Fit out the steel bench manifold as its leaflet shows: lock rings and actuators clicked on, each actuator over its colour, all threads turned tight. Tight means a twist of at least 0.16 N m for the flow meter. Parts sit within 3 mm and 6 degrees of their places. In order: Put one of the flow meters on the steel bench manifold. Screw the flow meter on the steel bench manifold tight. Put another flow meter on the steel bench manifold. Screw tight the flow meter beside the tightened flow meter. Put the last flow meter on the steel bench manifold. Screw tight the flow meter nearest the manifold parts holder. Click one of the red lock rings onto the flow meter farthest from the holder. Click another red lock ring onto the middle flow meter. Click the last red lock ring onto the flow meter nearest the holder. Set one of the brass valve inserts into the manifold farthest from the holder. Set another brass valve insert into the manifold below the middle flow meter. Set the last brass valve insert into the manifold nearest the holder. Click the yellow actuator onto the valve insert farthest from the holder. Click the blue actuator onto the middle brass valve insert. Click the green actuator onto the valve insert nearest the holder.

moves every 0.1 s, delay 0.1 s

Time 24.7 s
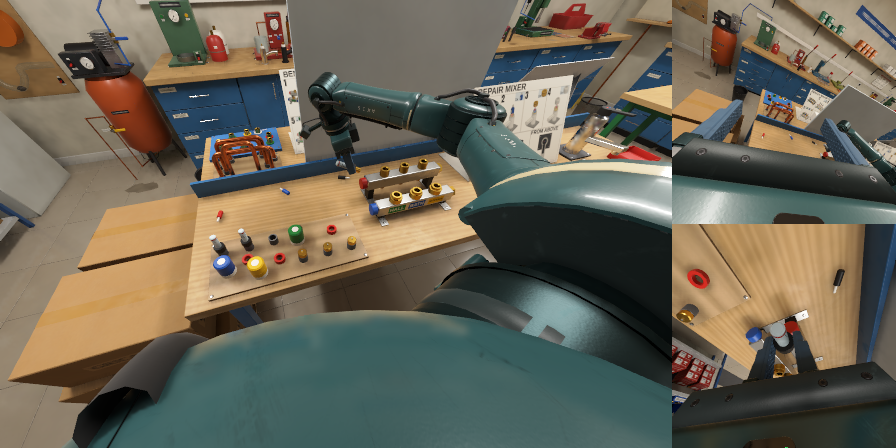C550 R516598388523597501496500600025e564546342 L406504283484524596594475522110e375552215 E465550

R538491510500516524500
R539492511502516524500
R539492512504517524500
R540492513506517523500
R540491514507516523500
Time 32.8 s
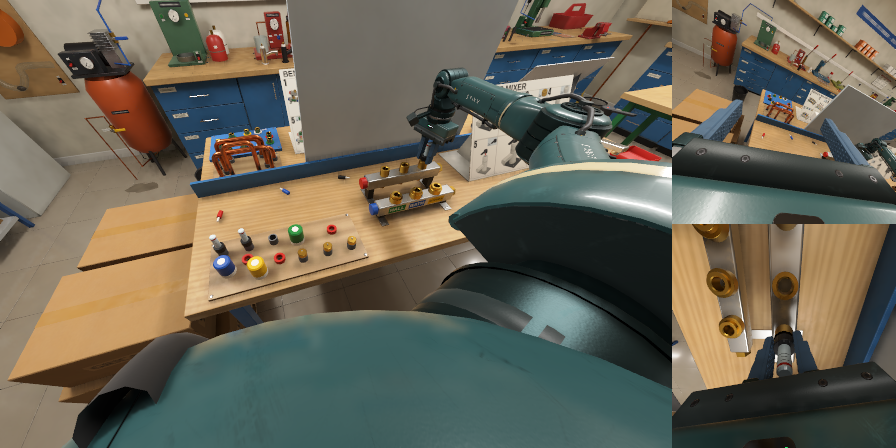C550 R571605405500600500467501594025e587545332 L406504283484524596594475522110e375552215 E465550

R500500499499554501500
R500500499499554501500
R500500498499555500500
R500500498499555500500
R500499498499555501500
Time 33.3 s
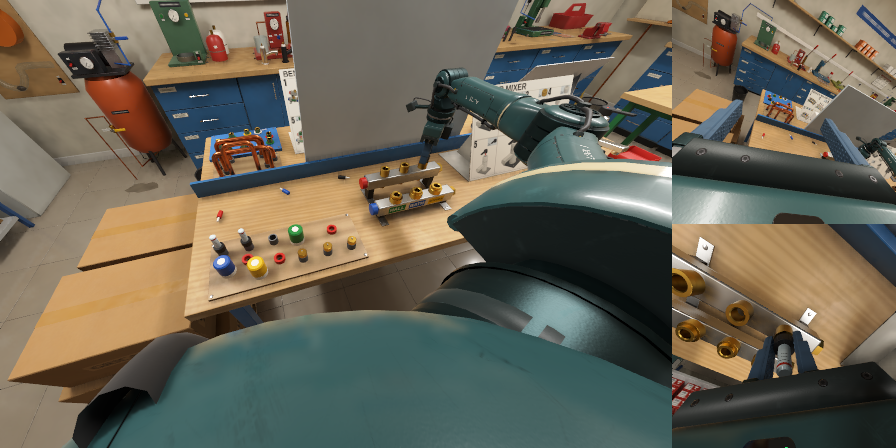C550 R571605405500600500564500577025e587546331 L406504283484524596594475522110e375552214 E465550

R500499498499555501500
R499499497499555501500
R499499497499555501500
R499499497499554501500e501496500
R498499497499555502500
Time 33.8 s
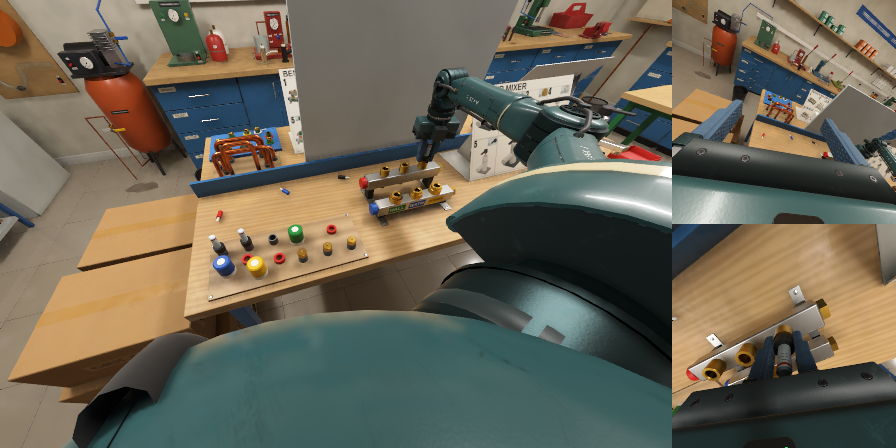C550 R571605405500600500599500484025e587545331 L406504283484524596594475522110e375552214 E465550

R498499497499555502500
R498499497499555502500
R498499498500554501500
R497499498500554501500
R497499498500555501500
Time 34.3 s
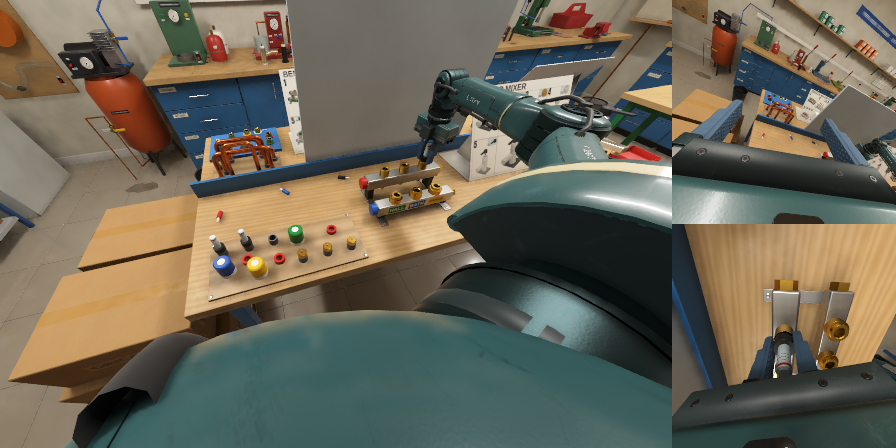C550 R572605405500600500536500407025e587546331 L406505283484524596594475522110e375552214 E465550

R497499498500554501500
R497499499500549501500
R497499499500542501500
R497499499500530501500
R497499499500518501510
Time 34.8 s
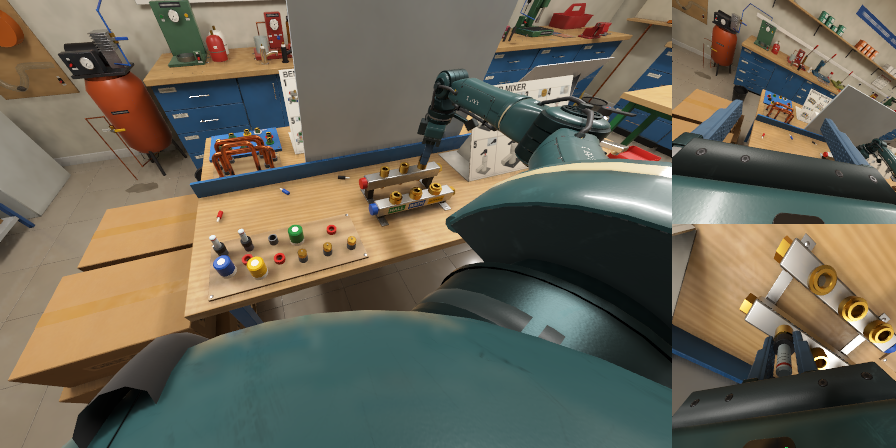C550 R572605405501600500449500414025e588546331 L406505283484524596594475522110e375552214 E465550

R497499500500503501500
R497498500500488501500
R500499500500474501500
R501500500501463501500
R501500500501454500500
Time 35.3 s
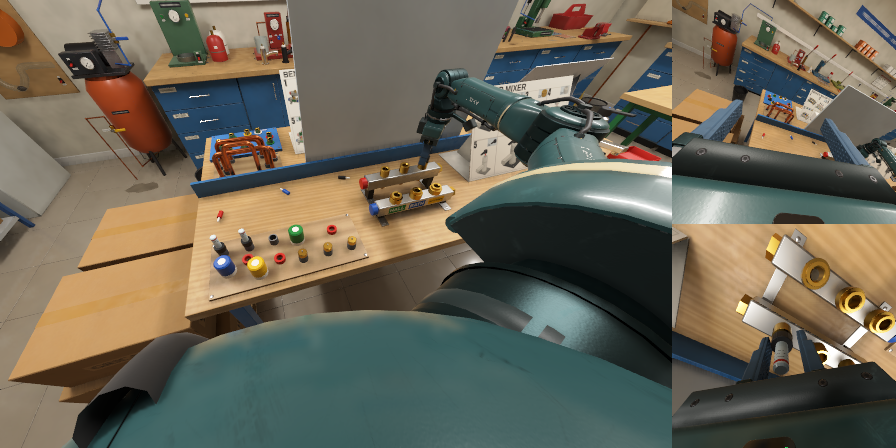C550 R571605405499600500465499407035e588546331 L406505283484524596594475522110e375553215 E465550

R500500500500448500500
R499500500500446500500
R499500500501445500500
R500500500501445500500
R501500500501446500500
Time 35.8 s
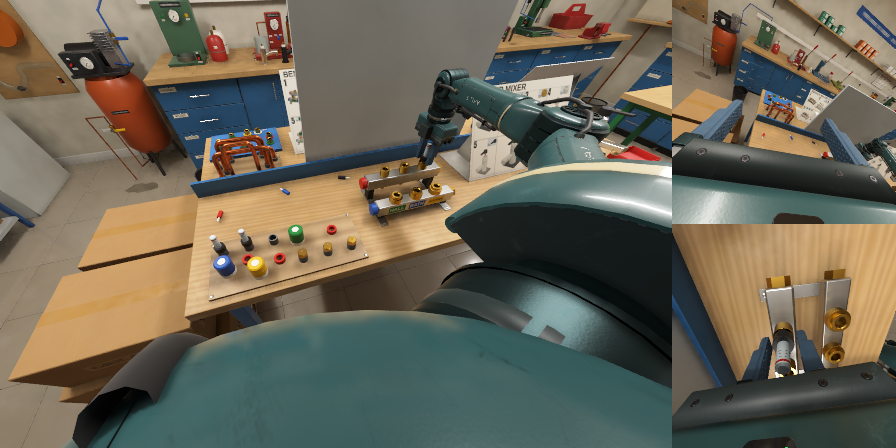C550 R571605405499600500559501419035e588546331 L406505283484524596594475522110e375553214 E465550

R500500500501446499500
R500500500500446499500
R500500500500445500500
R500500500500445500500e500495500
R501500500501446500500
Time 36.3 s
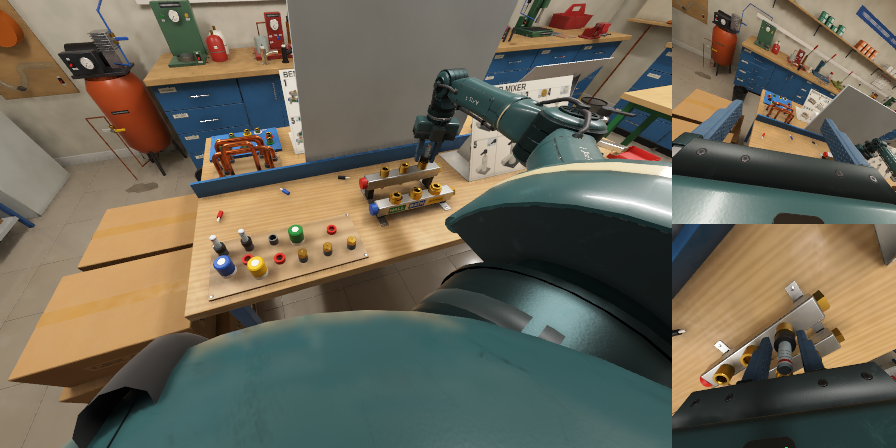C550 R571605405499600499599501510035e587545332 L406505283484524596594475522110e375553215 E465550

R500500500501446500500
R500500500500445500500
R500500500500445500500
R500500500501445500500
R500500500501446500500
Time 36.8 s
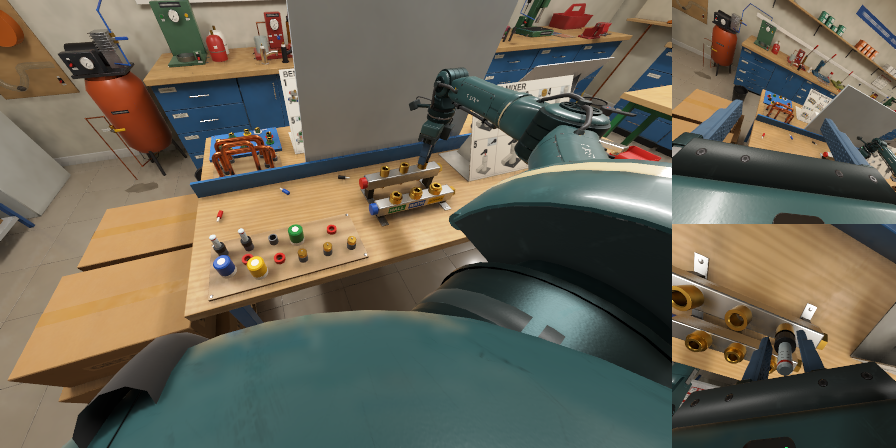C550 R571605405500600499542501591035e587545332 L406504283484524596594475522110e375552215 E465550

R500500500500445500500
R500500500500445499500
R500500500501445500500
R500500500500446500500
R500500500500451500500
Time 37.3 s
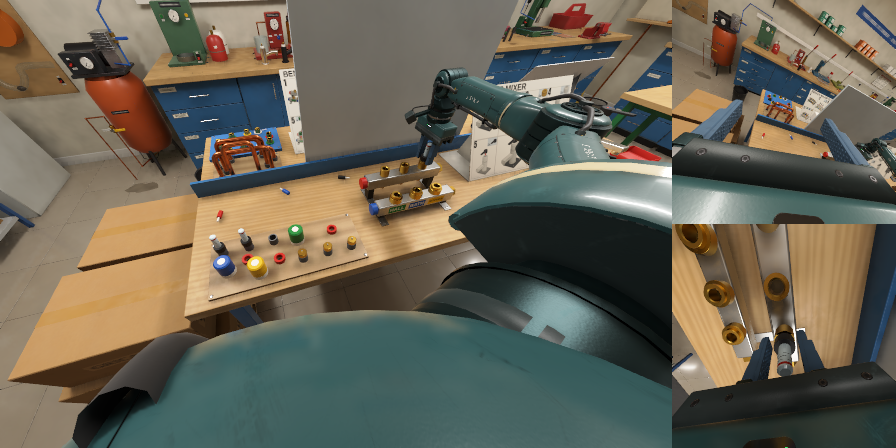C550 R571605405500600500444500583035e588545331 L406504283484524596594475522110e375552215 E465550

R500500500500458500500
R500500500500469500500
R500500500500480500500
R500500500501490500500
hold
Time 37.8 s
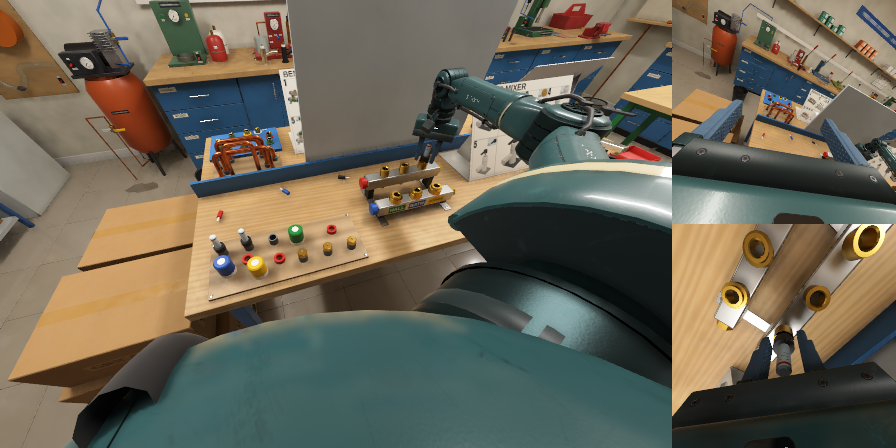C550 R571605405500600499406500535035e588545331 L406504283484524596594475522110e375552215 E465550

R500500500500500500500
hold
hold
R500500500500507500482
R500500500500516500500
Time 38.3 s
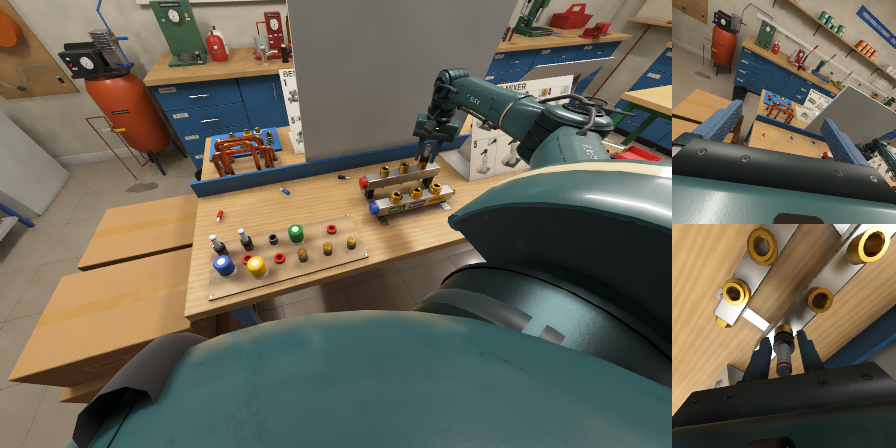C550 R571605405500600500407500536034e588545331 L406504283484524596594475522110e375552215 E465550

R500500500500527500500
R500500500499537500500
R500500500499546500500
R500500500500551500500
R500500500500554500500
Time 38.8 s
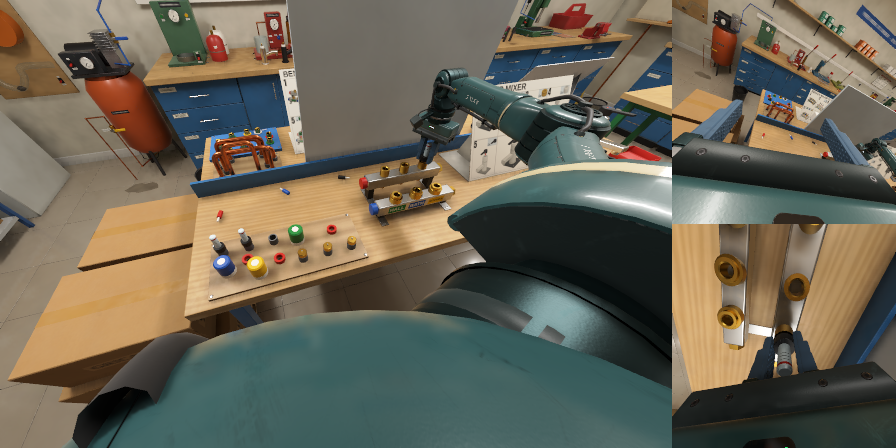C550 R571605405500600499448501585026e587546332 L406504283484524596594475522110e375552215 E465550

R500500499499555500500
R500500499499555500500
R500500499499555501500e500497500
R500500498499555501500
R500500498499555501500
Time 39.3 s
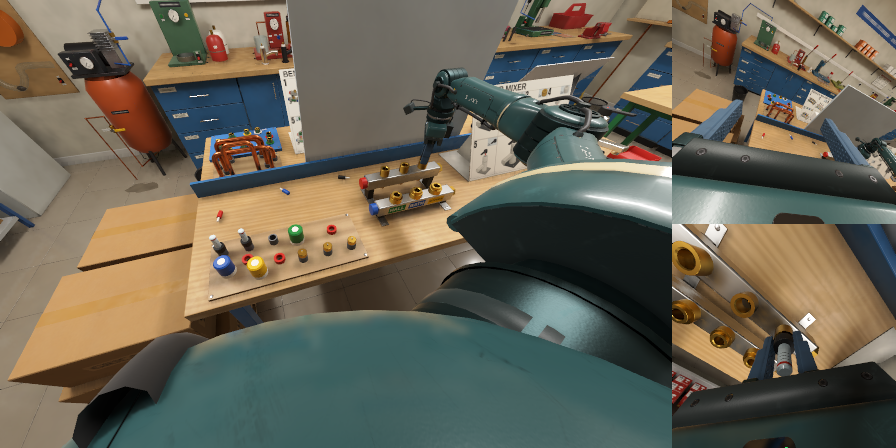C550 R571605405500600499547501588026e587545332 L406505283484524596594475522110e375552214 E465550

R500500498499554501500
R500500498499555501500
R499499497499555501500
R499499497499555501500
R499499497499555501500
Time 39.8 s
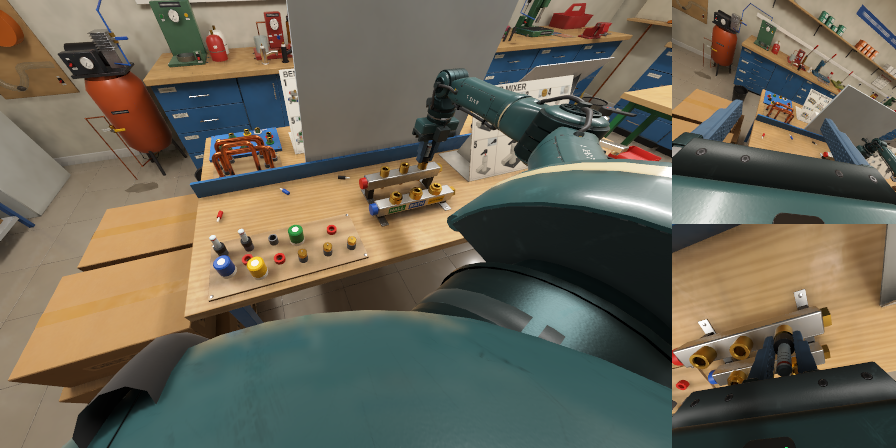C550 R571605405500600500600500504026e587546331 L406505283484524596594475522110e375552214 E465550

R498499497499554502500
R498499497499554502500
R498499497499555502500
R498499498499554502500
R497499498499554501500
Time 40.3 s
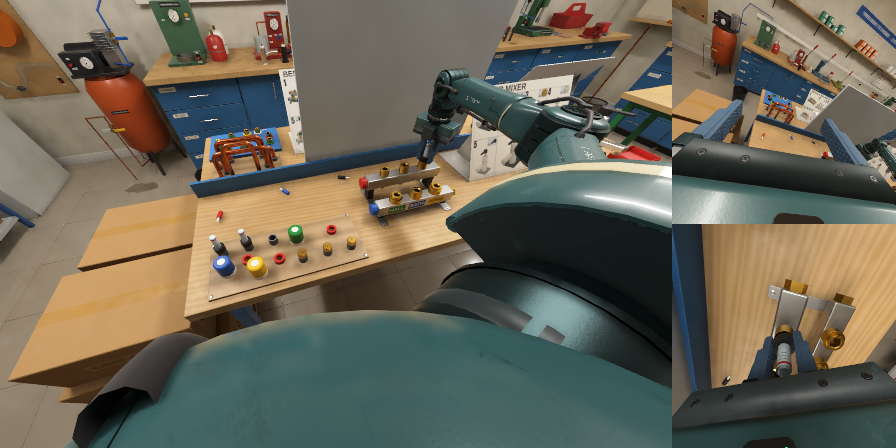C550 R572605405500600500554500416026e587546331 L406505283484524596594475522110e375552214 E465550

R497499498500555501500
R497499498500554501500
R497499499500549501500
R497499499500542501500e500498501
R497499499500531501500
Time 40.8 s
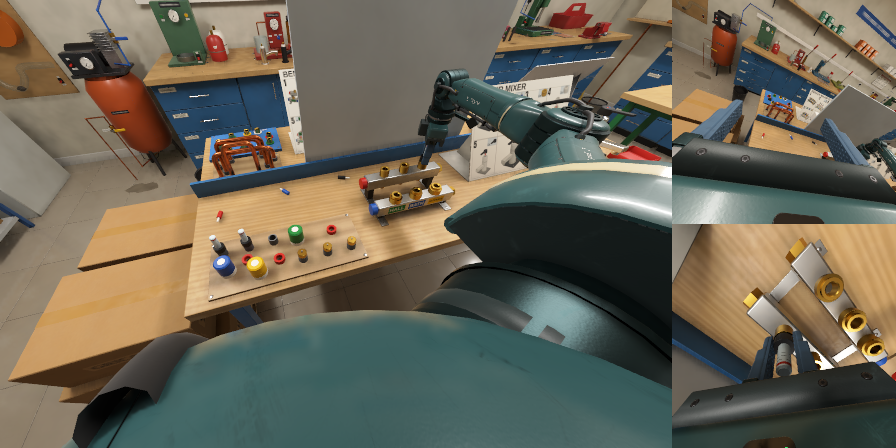C550 R572605405500600500460500408026e588546331 L406505283484524596594475522110e375553214 E465550

R497499499500519501510
R497499500500503501509
R499499500500488501500
R500500500500474501500
R501500500500463500500
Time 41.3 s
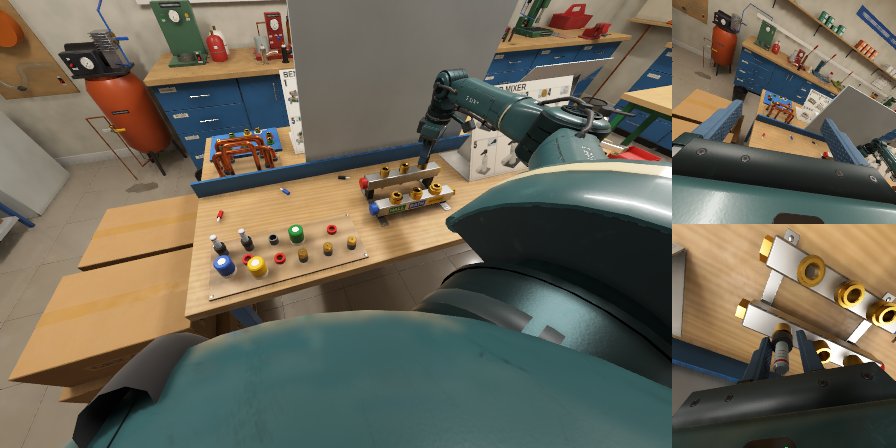C550 R571605405499600500452500412035e588546331 L406505283484524596594475522110e375553215 E465550

R500500500501454500500
R499500500501448500500
R500500500500446500500
R500500500500445500500
R500500500501445500500
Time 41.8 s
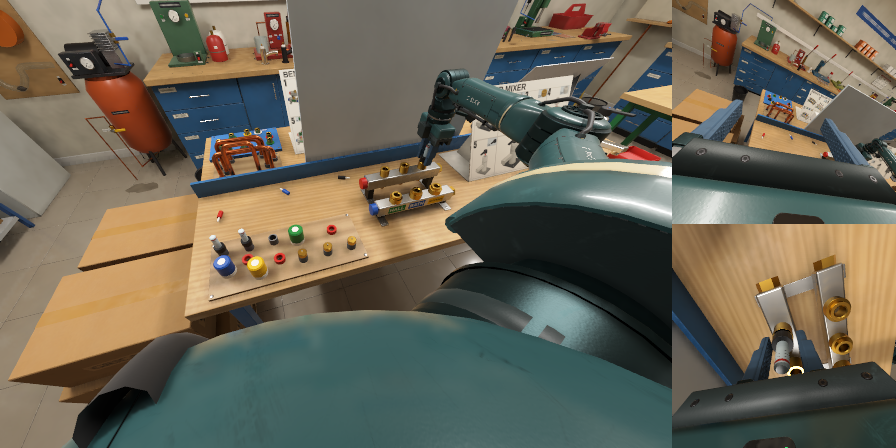C550 R571605405499600499541500409035e587546331 L406505283484524596594475522110e375553215 E465550

R500500500501446500500
R500500500501446500500
R500500500501446499500
R501500500500445499500
R501500500500445500500
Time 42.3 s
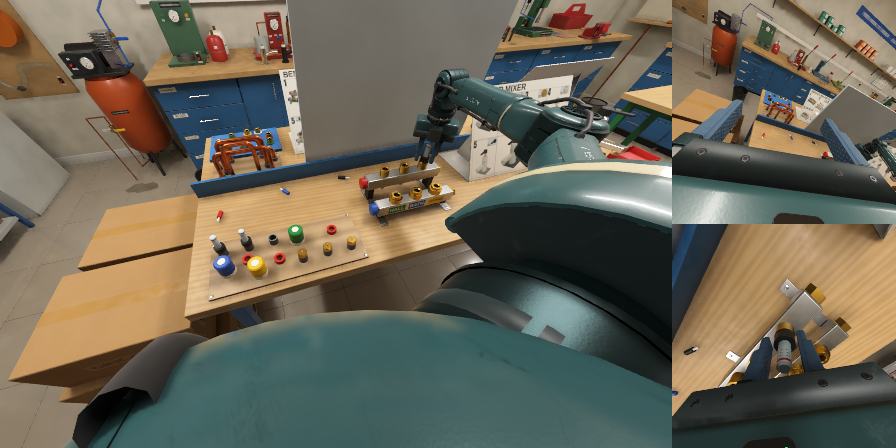C550 R571605405499600499599501489035e587546332 L406505283484524596594475522110e375553214 E465550

R500500500500445500500
R500500500501445500500e501496500
R500500500501445500500
R500499500500446500500
R500500500500446500500
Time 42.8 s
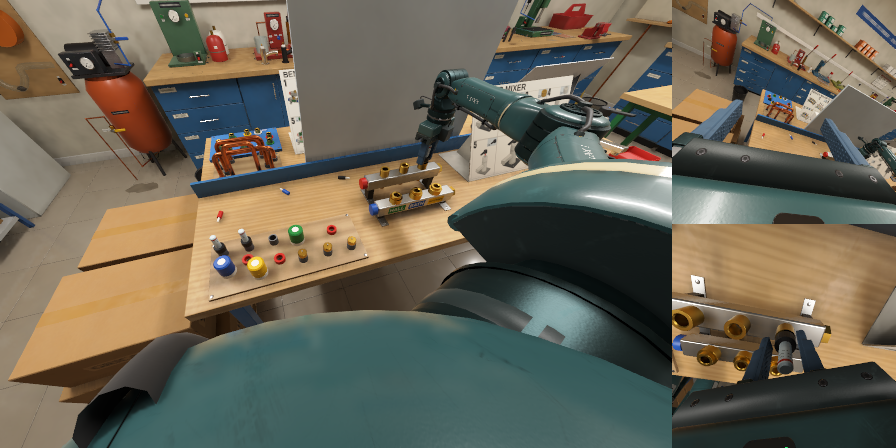C550 R571605405500600499560501580035e587545332 L406505283484524596594475522110e375553214 E465550

R500500500501445500500
R500500500501445500500
R500500500500446500500
R500500500500446500500
R500500500500446500500
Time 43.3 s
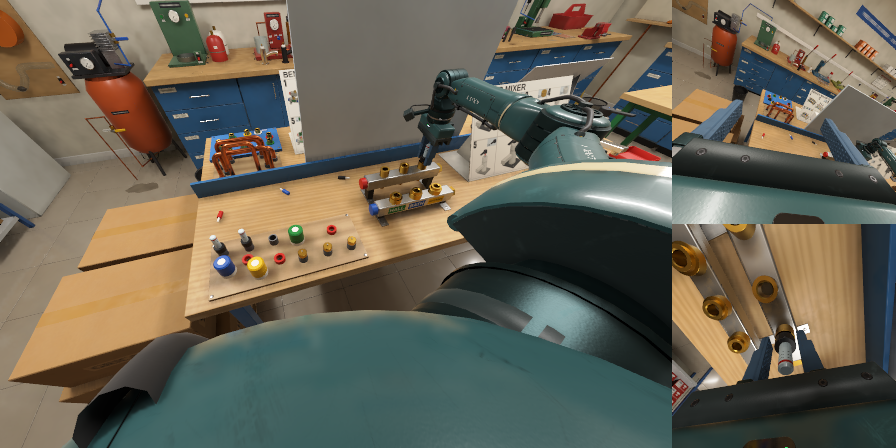C550 R571605405500600499462501592035e587546332 L406505283484524596594475522110e375553214 E465550

R500500500501451500500
R500500500501457500500
R500500500500469499500
R500501500500481499500
R500501500500490500500
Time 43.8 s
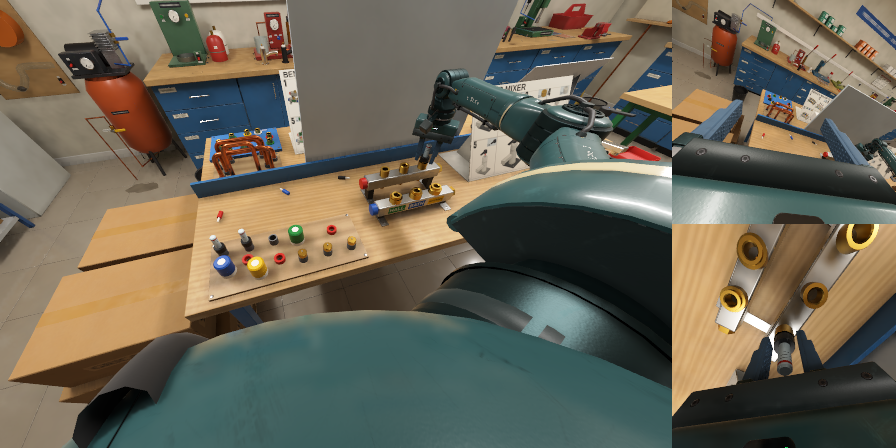C550 R571605405500600500408500540035e588546331 L406505283484524596594475522110e375553214 E465550

R500500500
hold
hold
R500500500500507500483
R500500500500516500500
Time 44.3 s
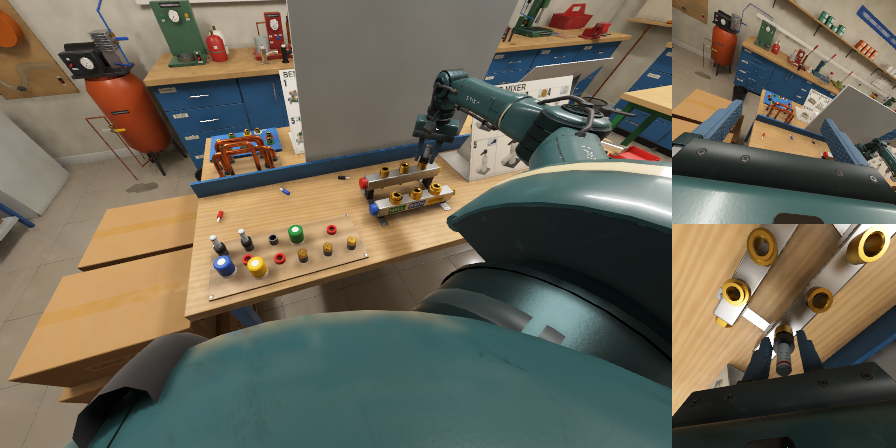C550 R571605405500600500408500538032e588546331 L406505283484524596594475522110e375553214 E465550

R500500500500527500500
R499500500500537500500
R500500500499545500500
R500500500499552501500
R500500499500555501490
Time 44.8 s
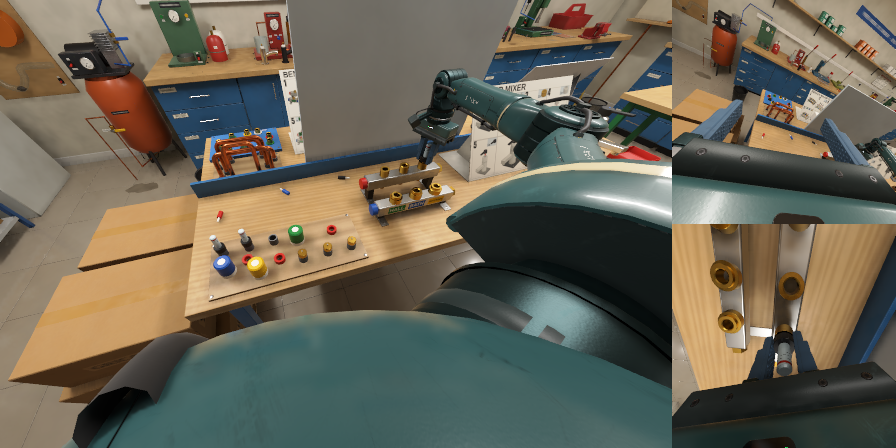C550 R571605405500600499458501591025e587546332 L406505283484524596594475522110e375553214 E465550

R500500499500554500500
R500500499499554500500e500497499
R500500499499555501500
R500500498499555501500
R500500498499555501500
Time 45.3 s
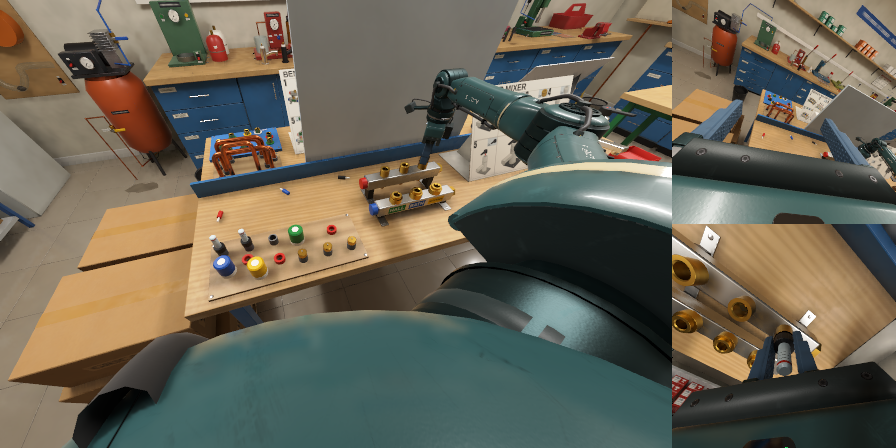C550 R571605405500600500556500583025e587545332 L406505283484524596594475522110e375552214 E465550

R500500498499555501500
R499499498499555501500
R499499497499554501500
R499499497499555501500
R499499497499555501500
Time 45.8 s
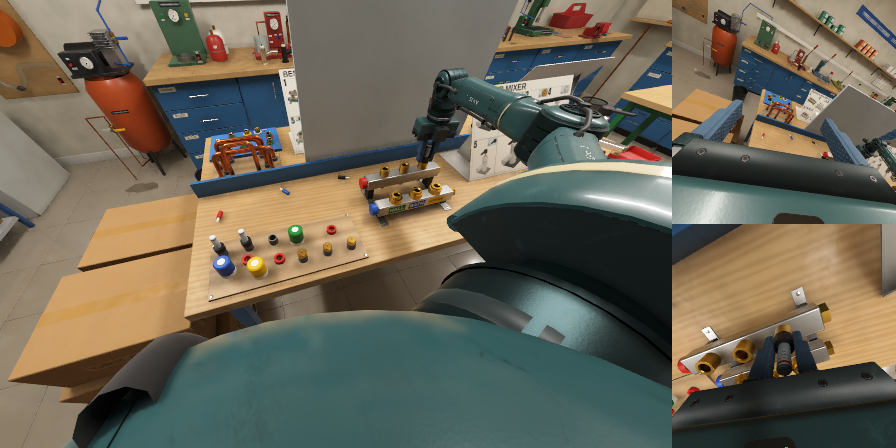C550 R571605405500600500600500493025e587546331 L406505283484524596594475522110e375552214 E465550

R498499497499554502500
R498499497499555502500
R498499497499555502500
R498499498500555501500
R498499498500554501500
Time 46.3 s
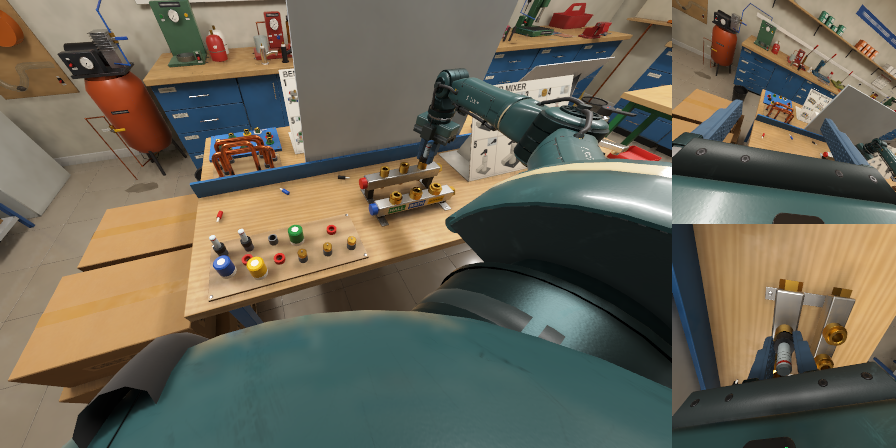C550 R572605405500600500545500411025e587546331 L406505283484524596594475522110e375552214 E465550

R497499498500555501500
R497499498500554501500e502497499
R497499499500548502500
R497499499500542501500
R497499499500531501500
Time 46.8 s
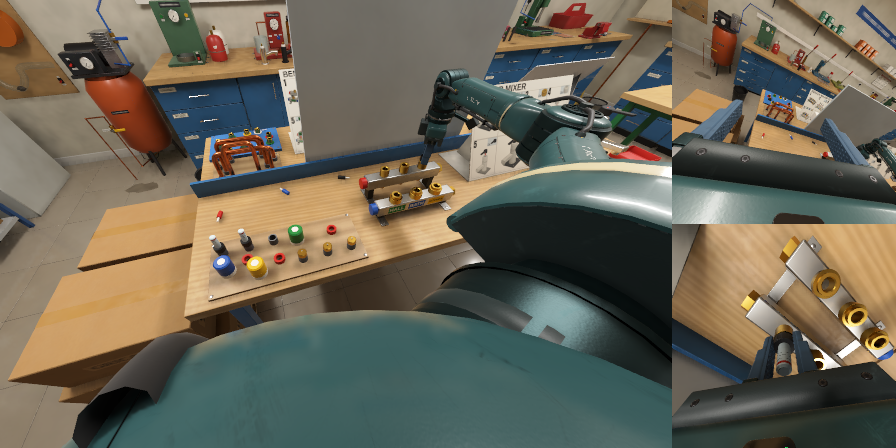C550 R572605405500600500454500411025e588546331 L406504283484524596594475522110e375552214 E465550

R497499499500519501510
R498499500500503501500
R498499500500488501500
R500499500500474500500
R500500500500463500500
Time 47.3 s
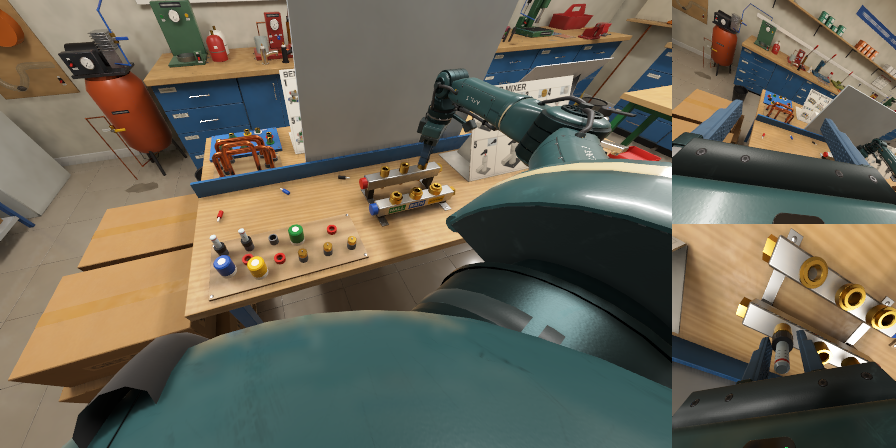C550 R571605405500600500458500409035e588546331 L406504283484524596594475522110e375552215 E465550

R499500500501454500500
R500500500501448500500
R500500500500446500500
R500500500500445500500
R500500500500446500500
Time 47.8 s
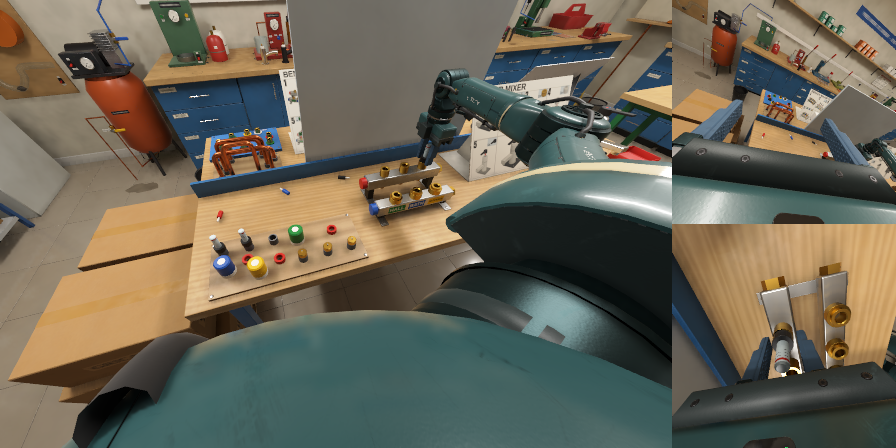C550 R571605405499600500550500414035e588546331 L406504283484524596594475522110e375552214 E465550

R501500500501446500500
R500500500501445500500
R500500500500445500500
R500500500500445500500
R500500500501446500500
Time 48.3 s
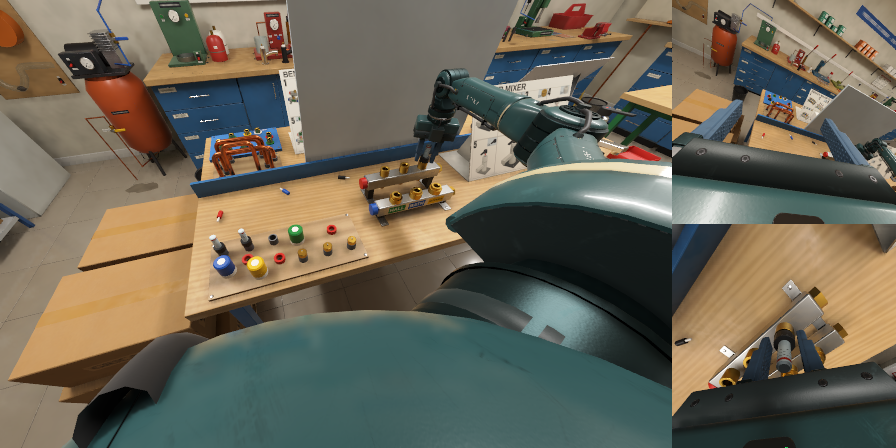C550 R571605405499600499600501499035e587546332 L406504283484524596594475522110e375552214 E465550

R500500499501445500500
R500500500501445500500
R500500500501445499500
R500500500500446499500e499496501
R501500500500445500500
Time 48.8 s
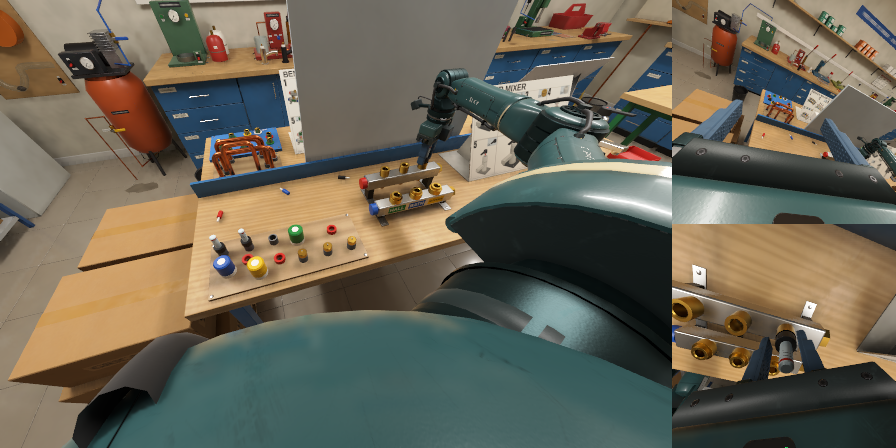C550 R571605405500600499551501586035e587546332 L406505283484524596594475522110e375553214 E465550

R500500500500445500500
R500500500501445500500
R500500500501446500500
R501500500500445500500
R500500500500446500500
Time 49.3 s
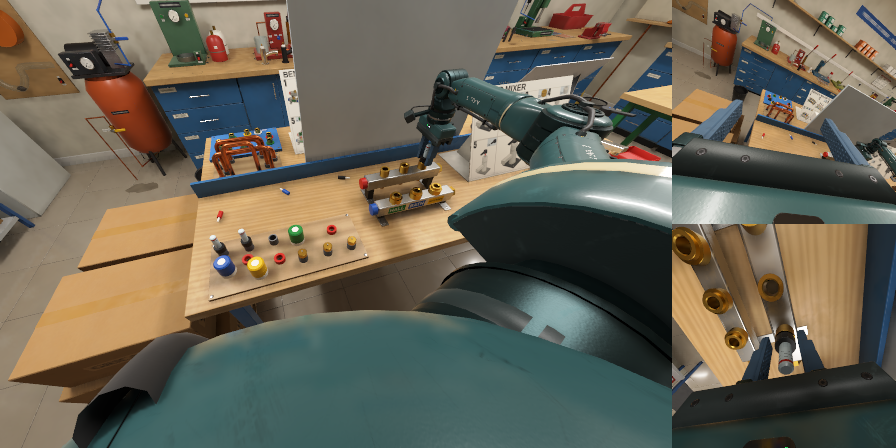C550 R571605405500600499452501588035e588545331 L406505283484524596594475522110e375553214 E465550

R499500501500451500500
R500500500500457500500
R500500500500469500500
R500500500501481500500
R500500500501490500500
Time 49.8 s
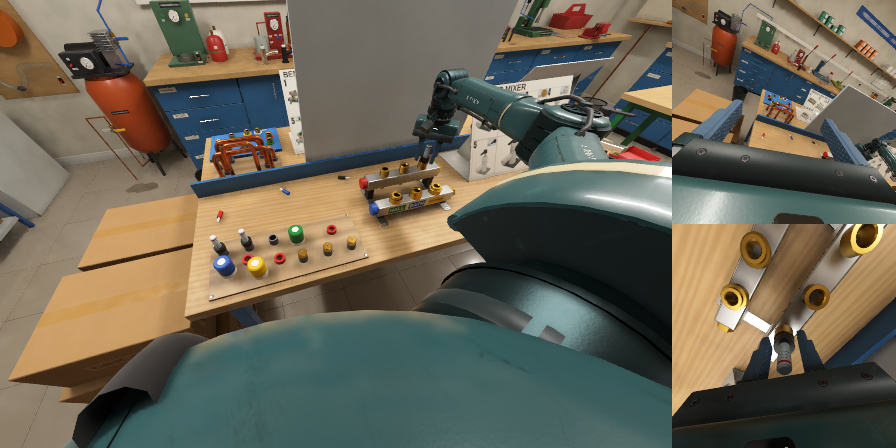C550 R571605405500600500407500537035e588545331 L406505283484524596594475522110e375553214 E465550

hold
hold
R500500500499507500482
R500500500499516500500
R499500500500527500500
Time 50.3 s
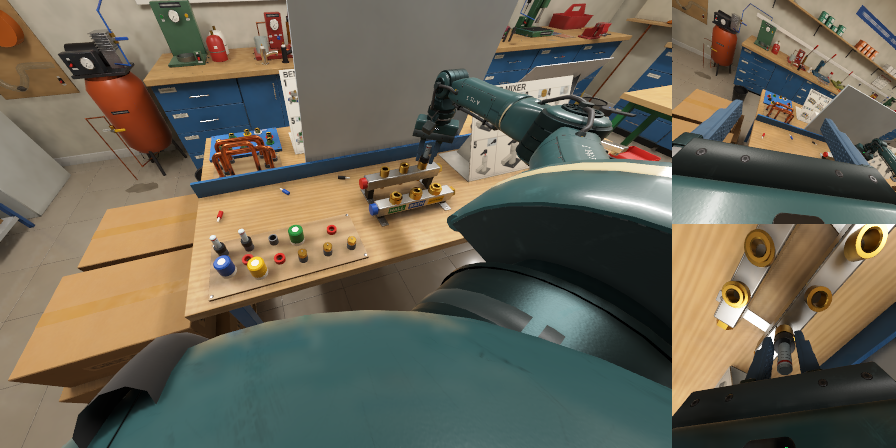C550 R571605405500600499411500545026e588545331 L406505283484524596594475522110e375553214 E465550

R500500500500537500500
R500500500500544500500
R500500500500548500500
R500500500499550500500
R500500499499550500500
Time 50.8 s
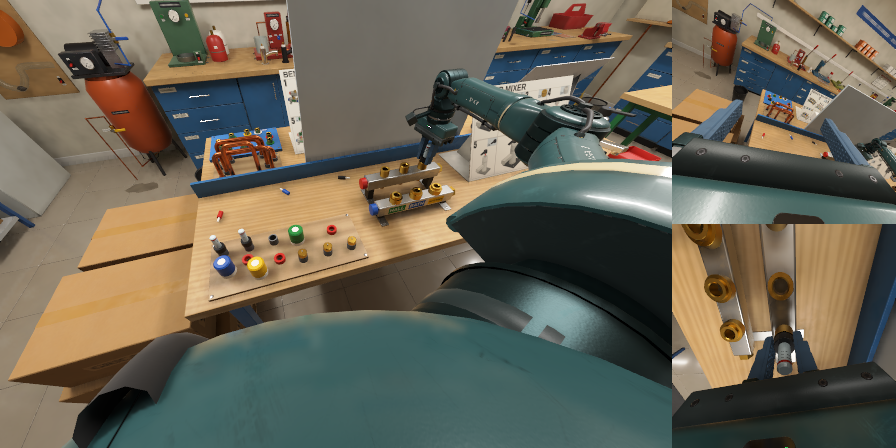C550 R571605405500600499472501596026e587546332 L406505283484524596594475522110e375553214 E465550

R500500499499550500500
R500500499499550500500
R500500498499550501500e501497500
R500499498499550501500
R500499498499550501500
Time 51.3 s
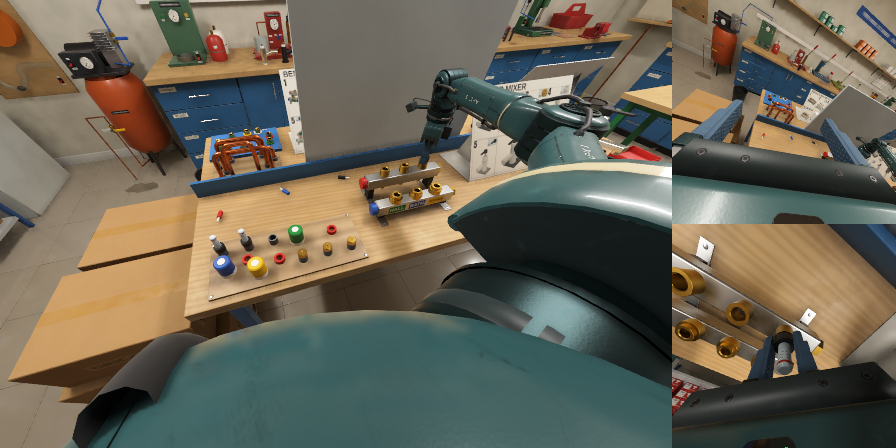C550 R571605405500600500562500578026e587545331 L406504283484524596594475522110e375552214 E465550

R500499498499550501500
R500499497499550501500
R499499497499550501500
R499499497499550501500
R499499497499550501500
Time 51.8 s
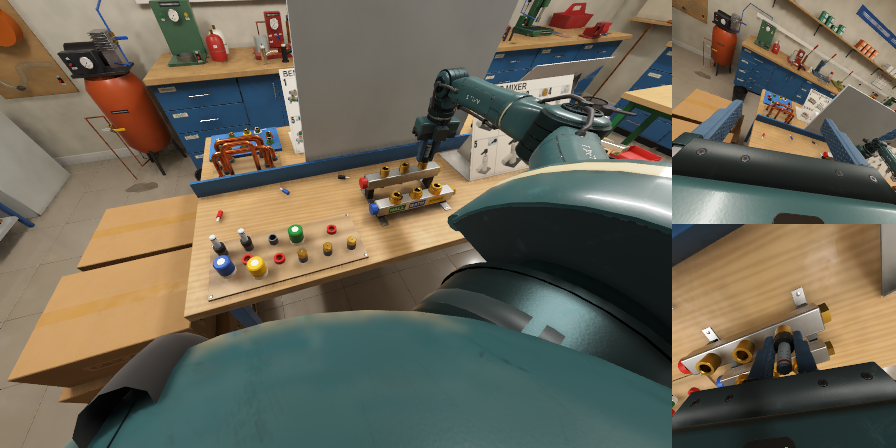C550 R571605405500600500600500495026e587545331 L406504283484524596594475522110e375552214 E465550

R498499497499550502500
R498499497499550502500
R498499497499550502500
R498499497499549502500
R497499497499545502500
